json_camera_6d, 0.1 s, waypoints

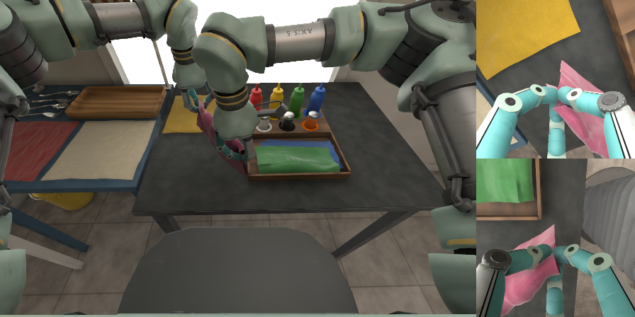R 9 -7 469, 13 65 75, -47 71 -53, 3, tips 0 -13 144, 5 1 144, -9 4 144. L -117 -157 590, 4 55 84, 100 -8 1, 2, tips 0 11 144, 6 -1 144, -9 -3 144. Base. Head 0 50. Camera 511, 0 -64 -77
{"right": {"position": [0.009, -0.007, 0.469], "rotation": [0.874, 0.283, -0.395, -0.469, 0.705, -0.532], "gripper": 0.003, "thumb": [0.000, -0.013, 0.144], "index": [0.005, 0.001, 0.144], "middle": [-0.009, 0.004, 0.144]}, "left": {"position": [-0.117, -0.157, 0.590], "rotation": [-0.071, -0.834, 0.547, 0.997, -0.079, 0.009], "gripper": 0.002, "thumb": [0.000, 0.011, 0.144], "index": [0.006, -0.001, 0.144], "middle": [-0.009, -0.003, 0.144]}, "base": [0.000, 0.000, 0.000], "head": [-0.001, 0.873]}

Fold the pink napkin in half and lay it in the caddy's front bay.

{"right": {"position": [0.039, -0.014, 0.475], "rotation": [0.917, 0.202, -0.344, -0.369, 0.755, -0.542], "gripper": 0.000, "thumb": [0.000, -0.010, 0.143], "index": [-0.002, -0.001, 0.140], "middle": [-0.003, 0.001, 0.141]}, "left": {"position": [-0.102, -0.156, 0.583], "rotation": [-0.185, -0.831, 0.525, 0.982, -0.178, 0.065], "gripper": 0.000, "thumb": [0.000, 0.008, 0.142], "index": [-0.001, 0.000, 0.140], "middle": [-0.001, -0.001, 0.141]}, "base": [0.000, 0.001, 0.000], "head": [-0.012, 0.870]}
